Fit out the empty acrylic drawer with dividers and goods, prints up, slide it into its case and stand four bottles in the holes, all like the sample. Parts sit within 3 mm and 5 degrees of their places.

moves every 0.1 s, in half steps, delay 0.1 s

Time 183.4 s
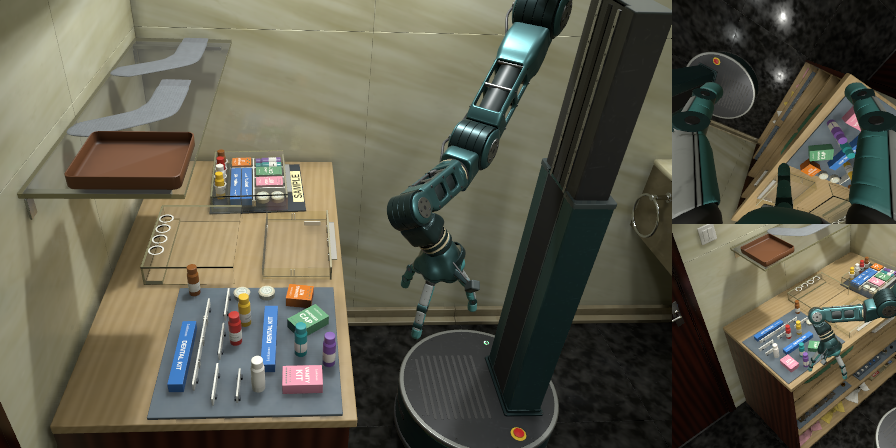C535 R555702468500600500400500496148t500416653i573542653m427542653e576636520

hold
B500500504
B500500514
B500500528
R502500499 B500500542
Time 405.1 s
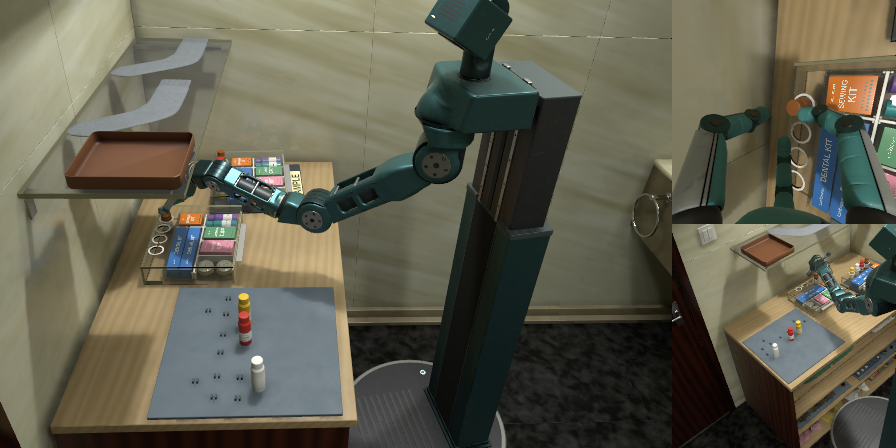C535 R390721587445579528569562463040t500472653i524514652m476514652e496701548

R570490390498494492500
R570496388497492490500
R572500387497492490500
R570500388497492490500
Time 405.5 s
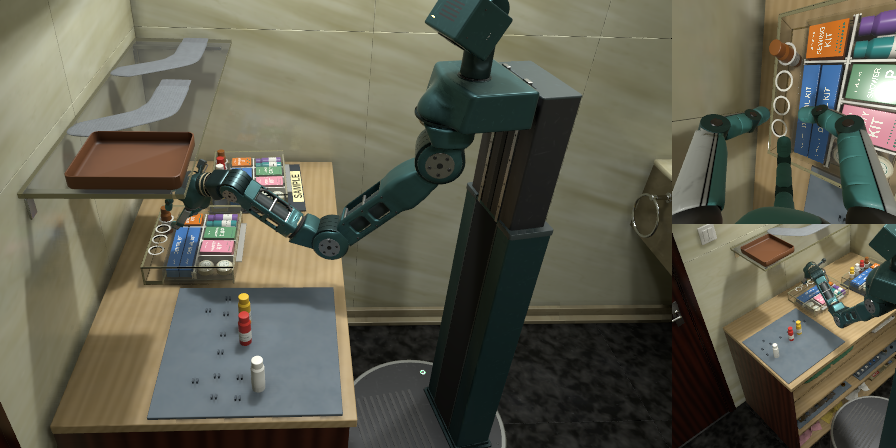C535 R404718565447581525574558466040t500472653i524514652m476514652e506712537

R570500388496492489500
R569500386496490489500
R569502386496490489500
R570502388496490489500
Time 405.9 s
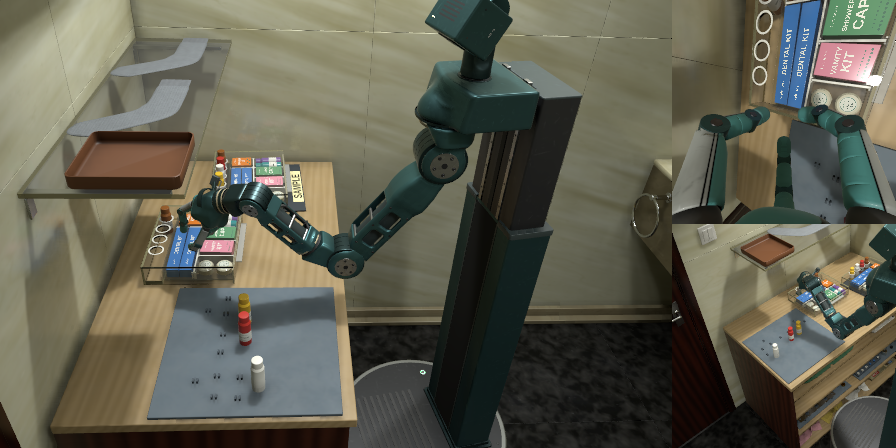C535 R420718541451585520579552469040t500472653i524514652m476514652e514719527

R570500388496490489500
R569500386497490490500
R569502386497492490500
R569506386497492490500
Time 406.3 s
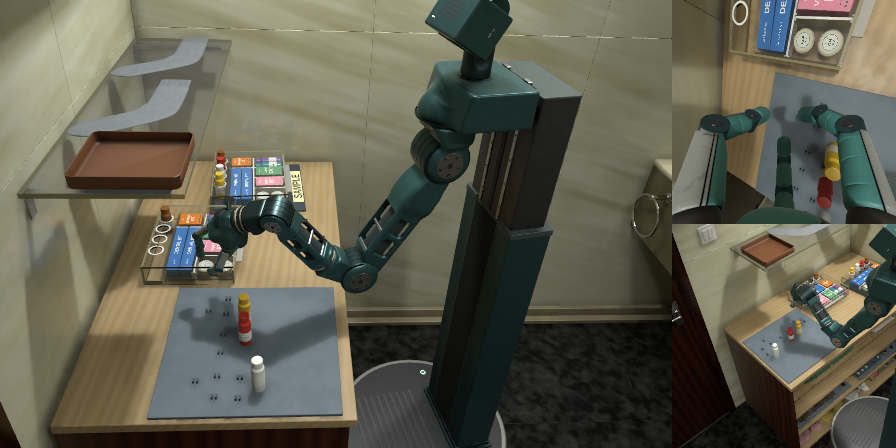C535 R435718518456589515585546475040t500472653i524514652m476514652e520722518

R567508390495492491500
R560514405496494493500
R546518426497496495500
R528520455498496497500
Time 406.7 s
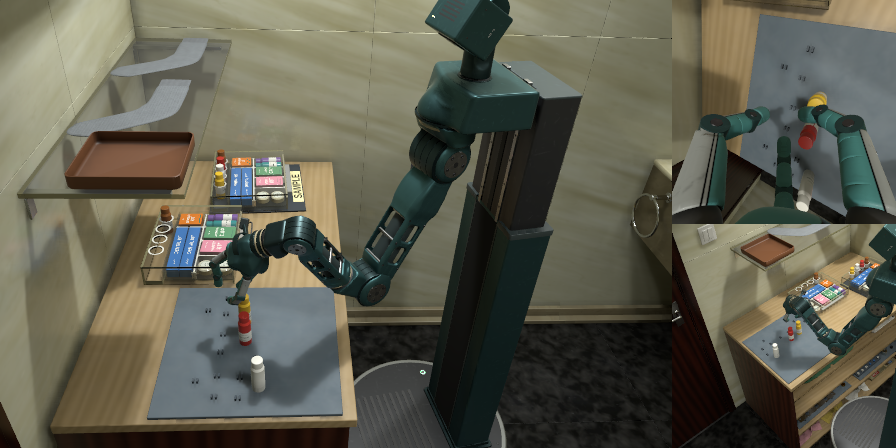C535 R449720495460591510589541478040t500472653i524514652m476514652e526723509

R514516476
R504510491
hold
hold
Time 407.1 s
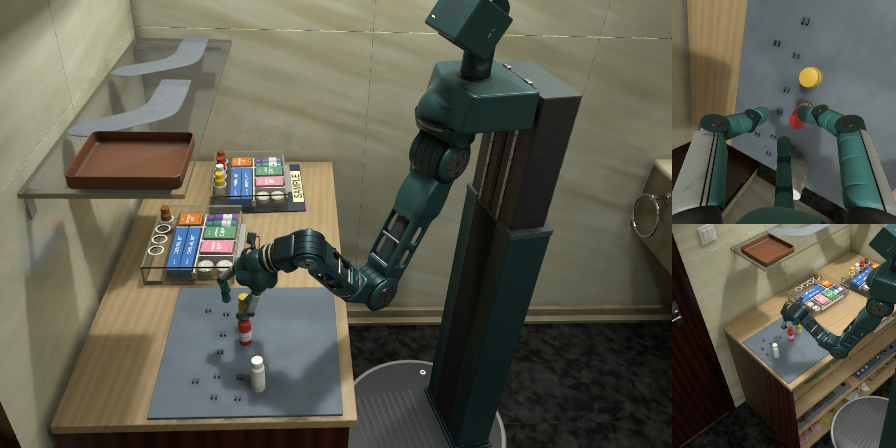C535 R453723489461592509589540480040t500472653i524514652m476514652e529724507

hold
R500512500499500498500
R500526500
R500532500
R500530500
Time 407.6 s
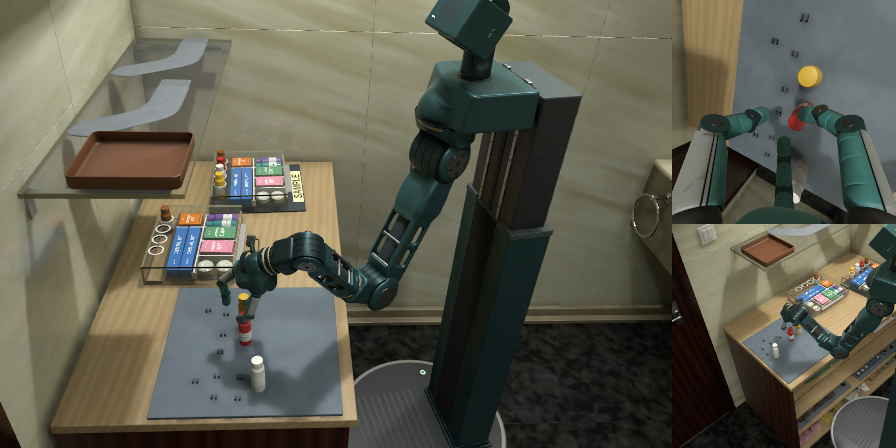C535 R453726489462592509590539479040t500472653i524514652m476514652e530724508

R502524499
R500516500
R500508500
hold
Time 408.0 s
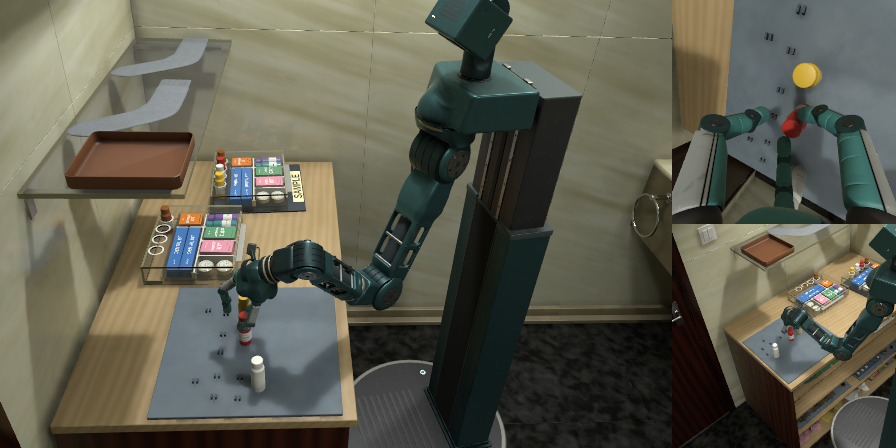C535 R453731488462592509590539479040t500472653i524514652m476514652e533726510

hold
Rt500503500i498499500m502499500
Rt500505500i496498500m504498500
Rt500505500i496498500m504498500
Rt500505500i496498500m504497500
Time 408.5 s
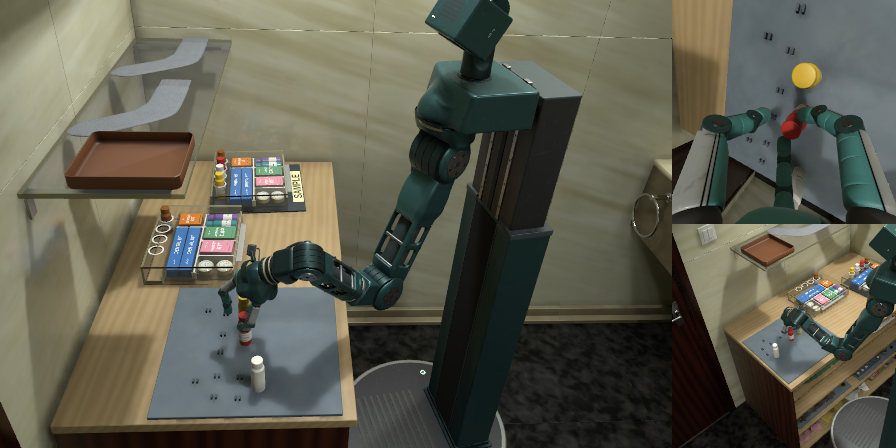C535 R453731489462592509590539479036t500474653i523513652m477513652e533726510

Rt500504500i496497500m504497500
Rt500502499i498499499m502499499
Rt500504498i494496497m506497497
Rt500507497i490494495m509495495
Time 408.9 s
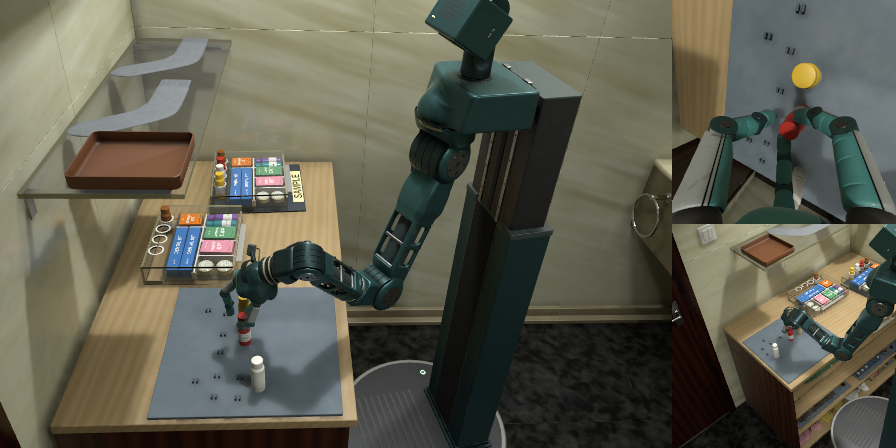C535 R453731489462592509590539479027t500480652i519511653m481511653e533726510

Rm509495496
hold
hold
hold
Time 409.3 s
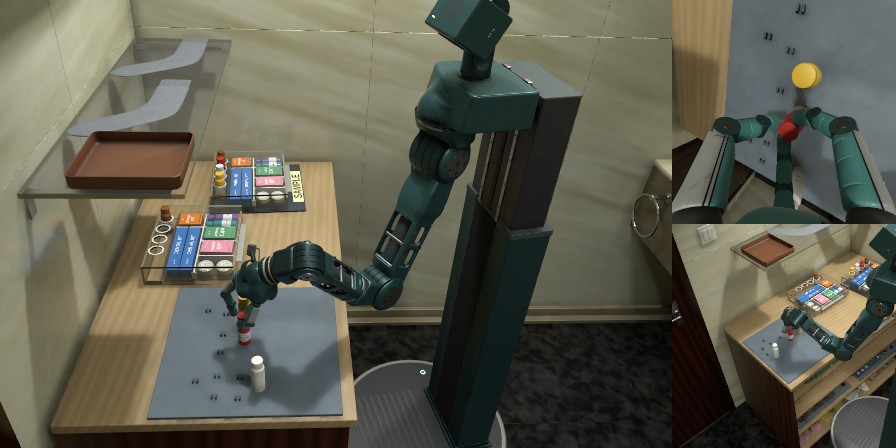C535 R453731489462592509590539479020t500486649i518510652m482511652e533726510

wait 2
R500488500
R500472500
R495444503
R485422510
R463414532502504499500
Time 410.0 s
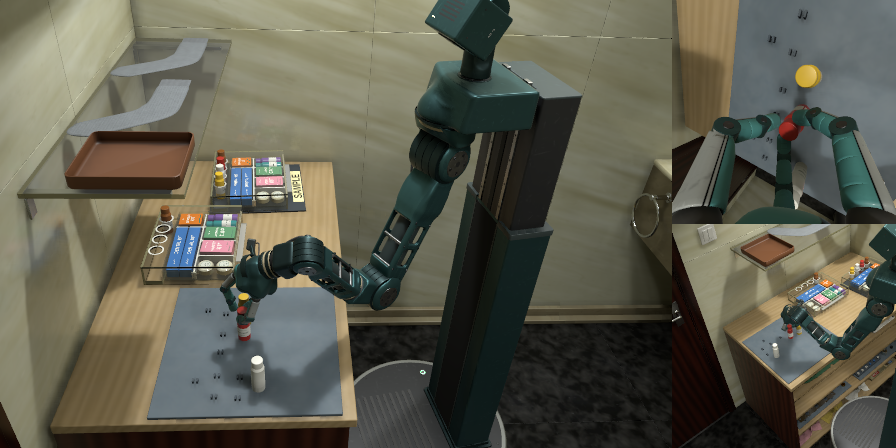C535 R453725489462592508590539479020t500487649i518510652m482511652e530724508

R436422554
R414452573499506498500
R403480586500508500500
R403496593500508500500
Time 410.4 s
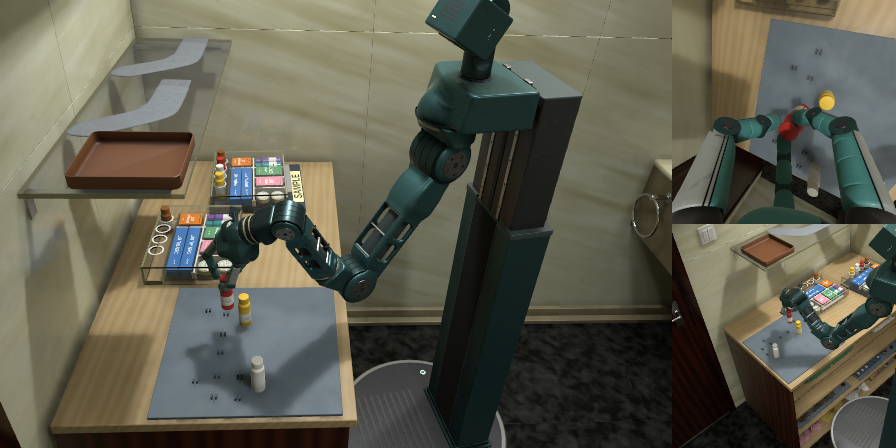C535 R441710498463592510589538477020t500487649i518510652m482511652e515716507

R404500595501508502500
R408500599501508502500
R412502601501508502500
R417502606499510503500
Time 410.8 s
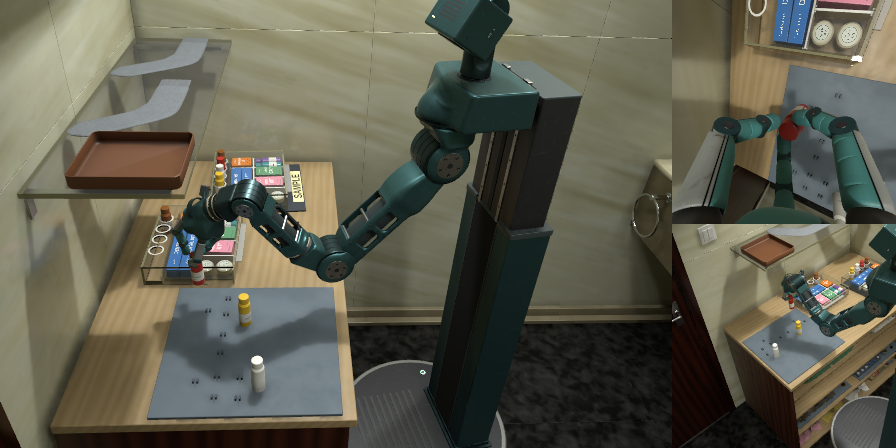C535 R421710518464593513588538472020t500487649i518510652m482511652e503709517

R423502609499510503500
R427500611501508502500
R431500614501508502500
R435500618501508502500
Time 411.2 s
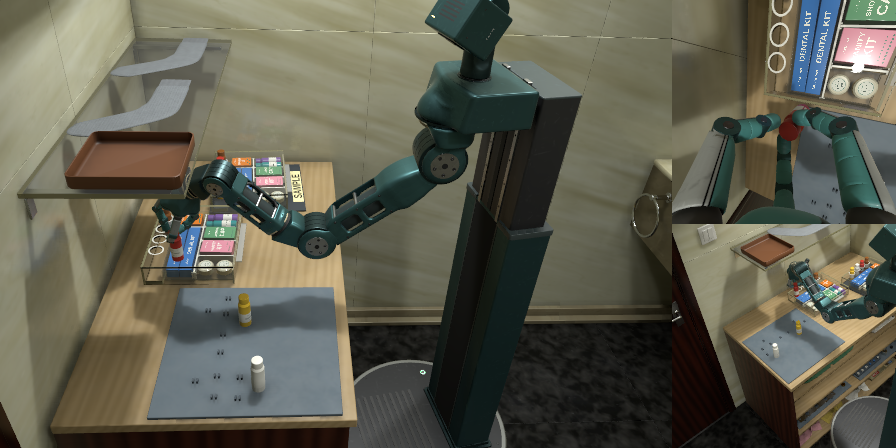C535 R404710541465593515586538466020t500487649i518510652m482511652e494701528

R441502620499508503500
R445502620499508503500
R450506617501508502500
R460516597
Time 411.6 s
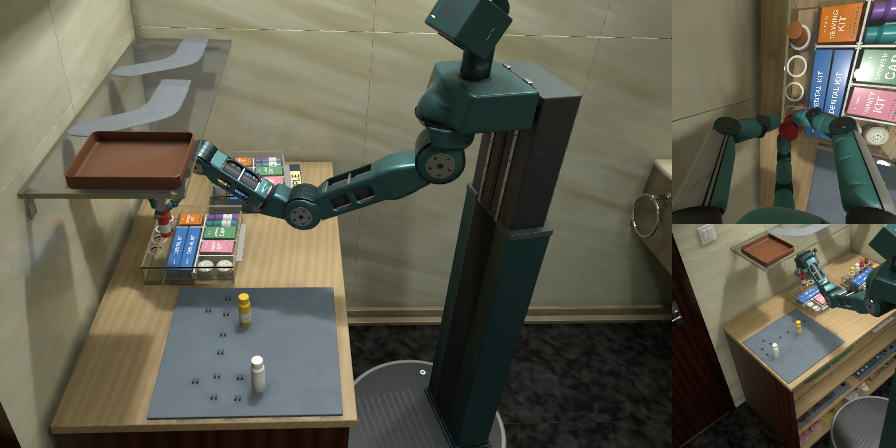C535 R391710566466593517584538461020t500487649i518510652m482511652e486688541

R473526570501504502500
R485528538
R492524514
R496516500
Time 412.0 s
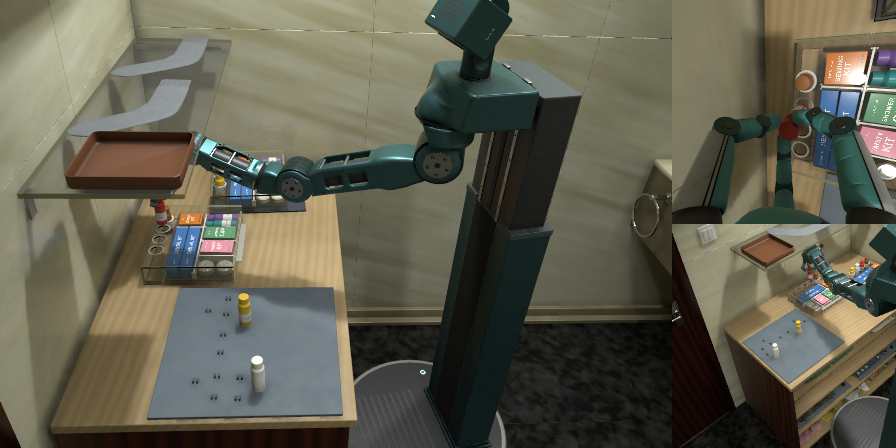C535 R385714582466592518582538458020t500487649i518510652m482510652e483677549

hold
hold
hold
R502500499
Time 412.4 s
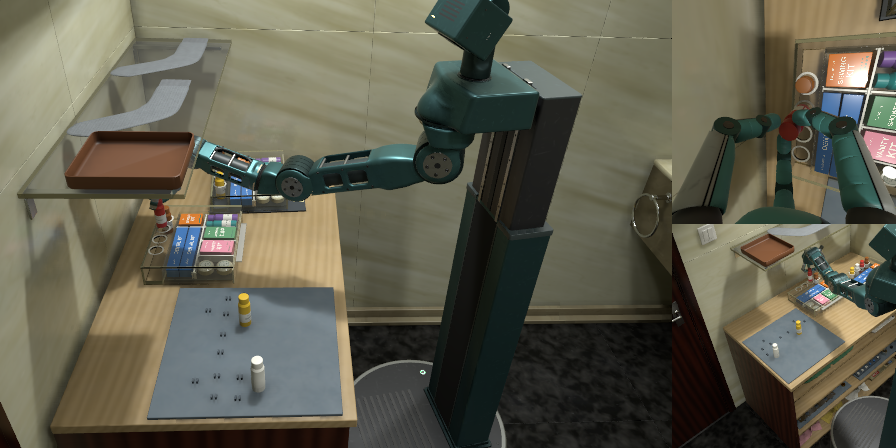C535 R385716582466592518582539458020t500487649i518510652m482511652e483677549

R503502501498500501500
R504506500497500502500
R503510501
R503512501
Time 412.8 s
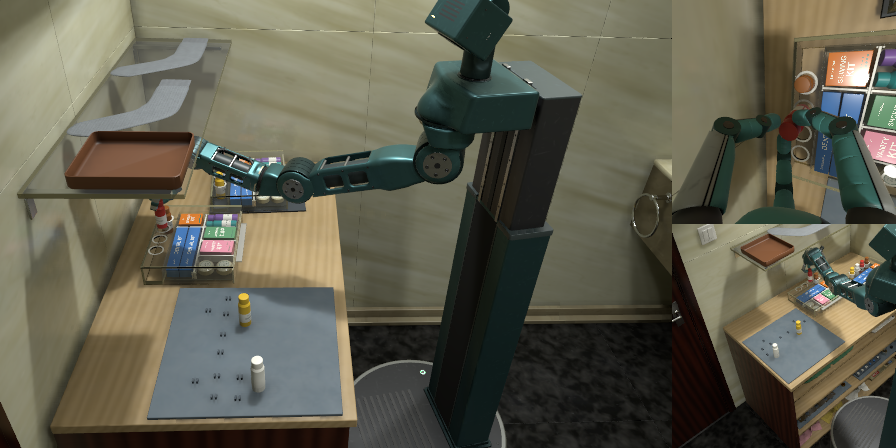C535 R385717582465592517582539458020t500487649i518510652m482511652e483678549

R501512502
R500512500
R500510500
R500510500
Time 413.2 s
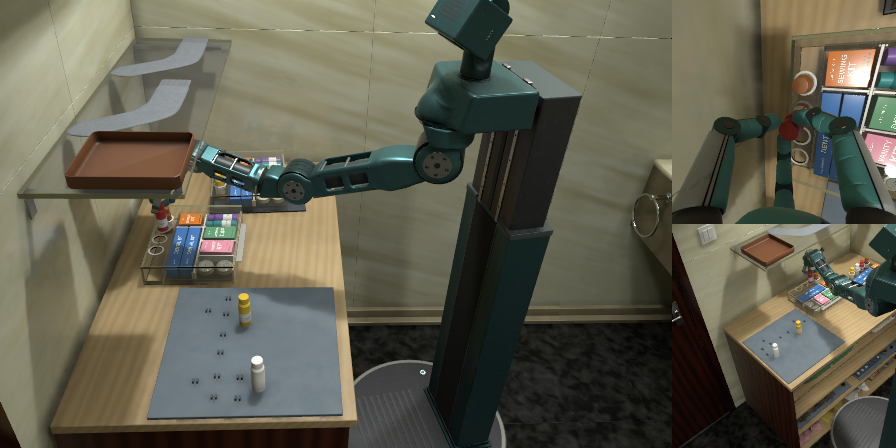C535 R385720583465592517582539457020t500487649i518510652m482511652e484679549

R500512500
R500512500
R502512499
R502512499
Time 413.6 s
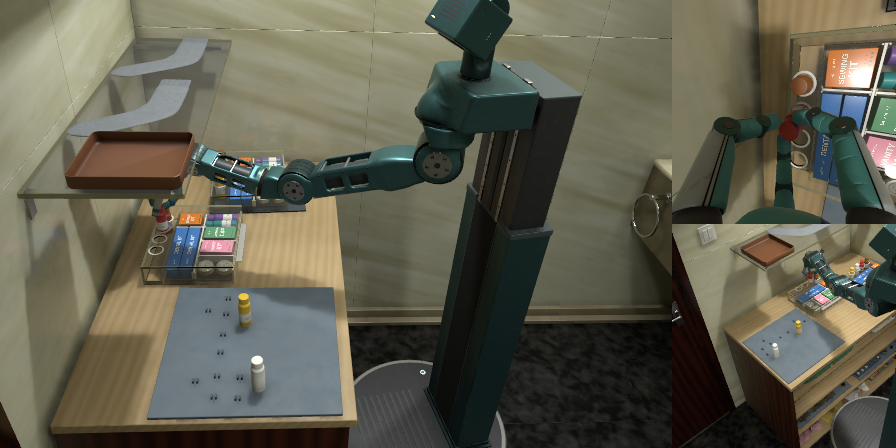C535 R385722583465592517582539457020t500487649i518510652m482511652e484679549

R500510500
R500510500
R500510500
R500512500
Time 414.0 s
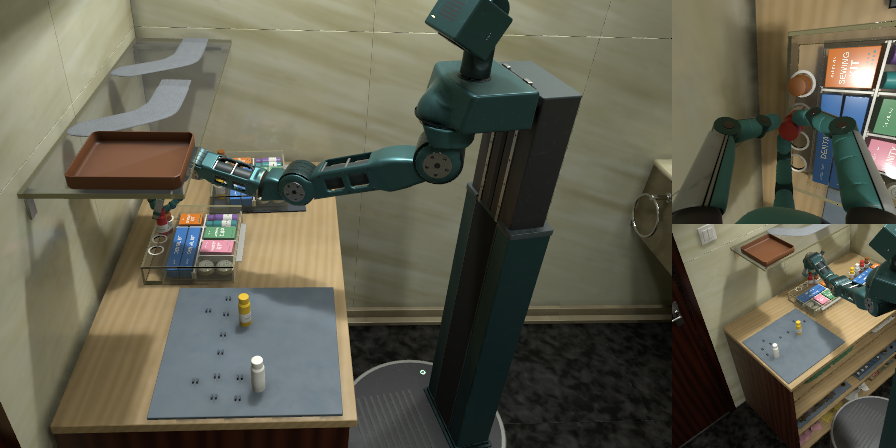C535 R385724583465592517582539457020t500487649i518510652m482511652e484680549

R500512500
R500510500
R500512500
R499512498
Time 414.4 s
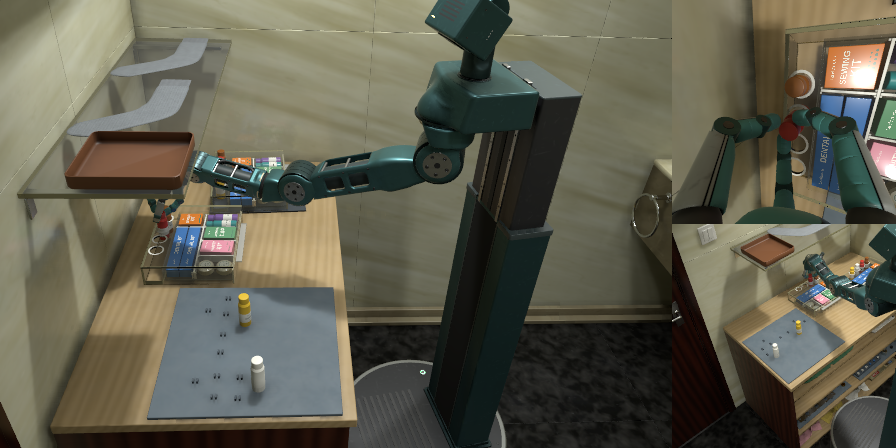C535 R385727583465592517582539457020t500487649i518510652m482511652e484680549

R499510498
R500510500
R500510500
R500510500
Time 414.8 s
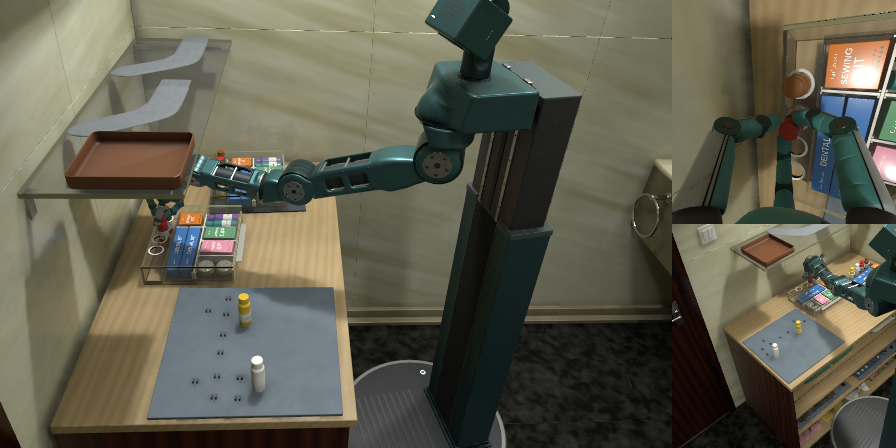C535 R385730583465592517582539457020t500487649i518510652m482511652e484679549

R502508499
hold
R500500500
hold
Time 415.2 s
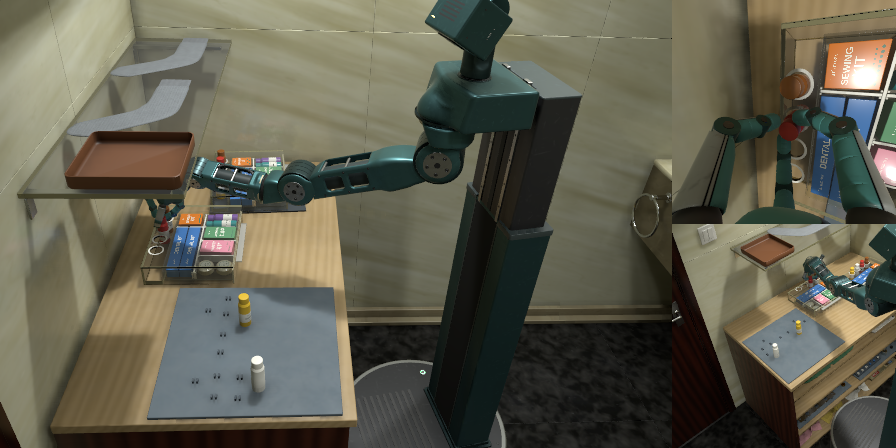C535 R385731582465592517582539457020t500487649i518510652m482510651e484680549

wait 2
Rt500497500i494497497m506497497
Rt500492502i500500499m501500499
Rt500488503i504503501m496502501
Rt500490503i505503501m495503501
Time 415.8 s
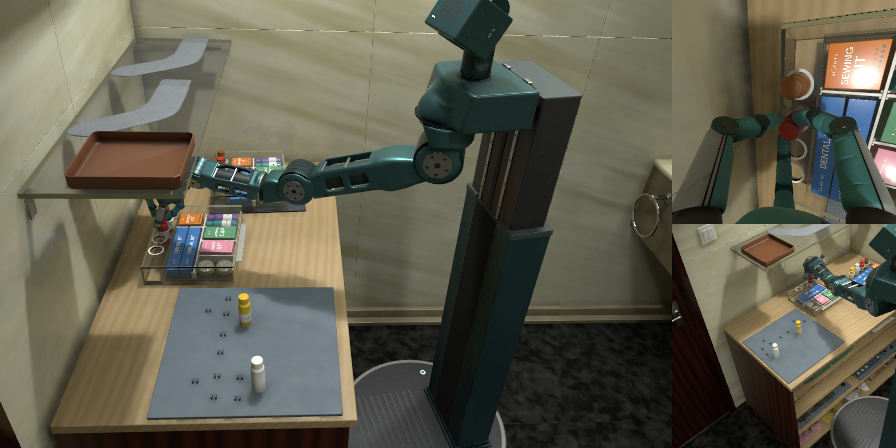C535 R385731582465592517582539457023t500483650i518511652m481511651e484679549

Ri505503501m495503501
Ri503501500m497501500
hold
hold
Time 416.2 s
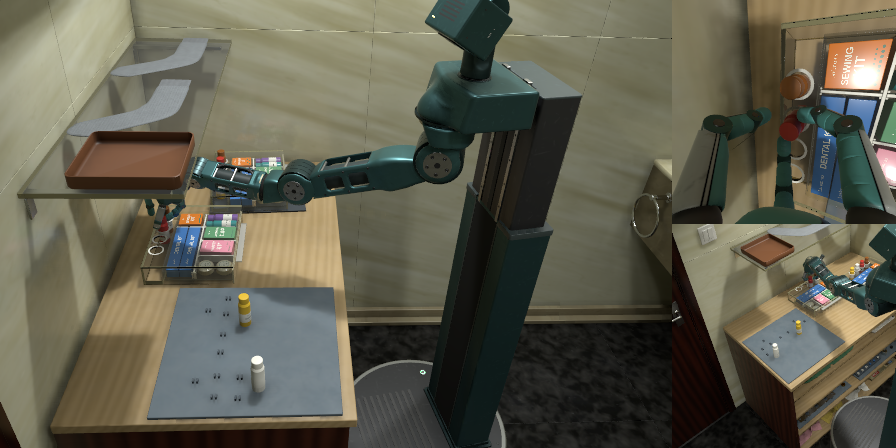C535 R385731583465592517582539457038t500474653i524514652m476514652e484679549

R500488500
R501474497t500498499i501501500m499501500
R508460486
R519452469t500499500
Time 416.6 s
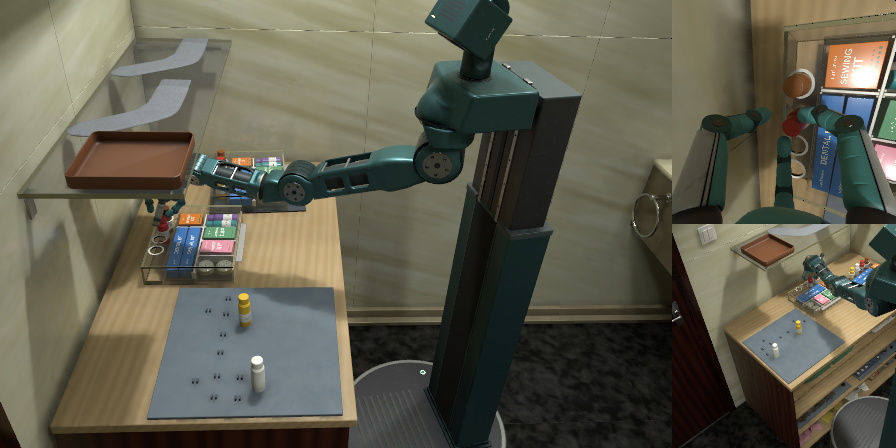C535 R386727582465592517582539457039t500472652i524514652m476514652e484680549

R533458445
R546470426500498500500
R557482409500492500500
R565488398498490501500
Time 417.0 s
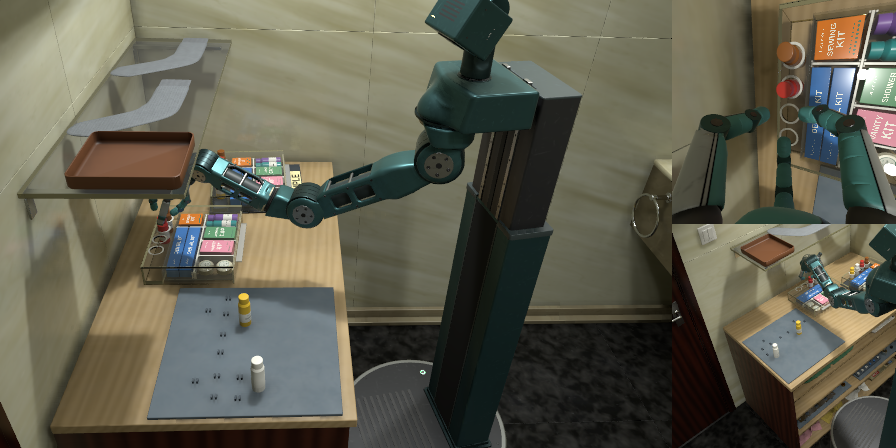C535 R393719570464592516582539459040t500472653i525514652m475514652e489692544

R569494389498488501500
R569498386500486500500
R569500386500484500500
R569500386500482500500
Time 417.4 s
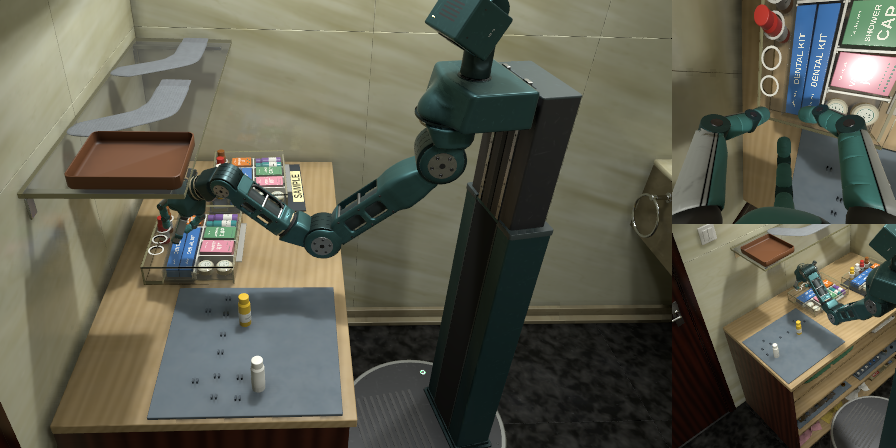C535 R408718547462591513585540467040t500472653i525514652m475514652e499707533

R571500385498482501500
R571502385499482503500
R569502386499482503500
R569502386501480502500
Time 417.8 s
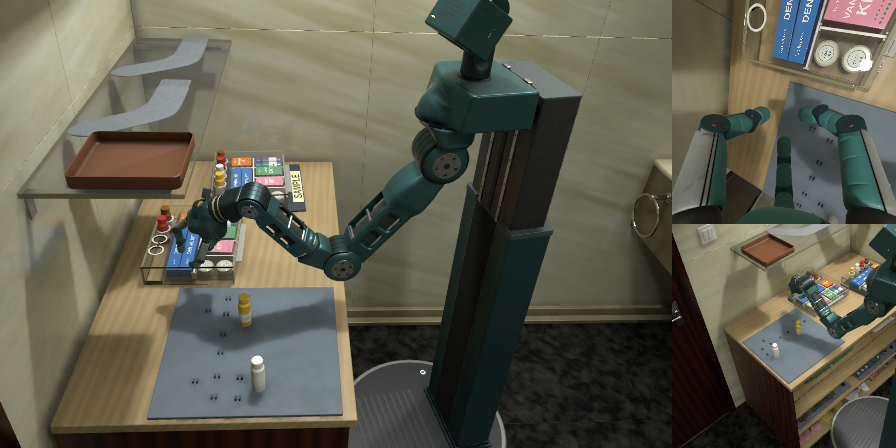C535 R423718523458591508588542478040t500472653i525514652m475514652e510716524

R569500386502480503500
R569500386502482503500
R569500386500482504500
R571502385499482503500
